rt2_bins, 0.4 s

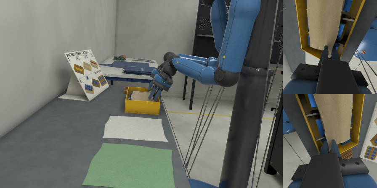R 365 -253 873, 44 0 -90, 90 1 44, 14. L 364 -66 873, 44 0 -90, -90 -1 -44, 14. Base. Camera 448 1121 1193, -2 -97 -25, -100 0 7

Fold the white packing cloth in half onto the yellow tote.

0 123 129 130 128 128 128 216 123 128 130 128 128 128 216 128 128 128
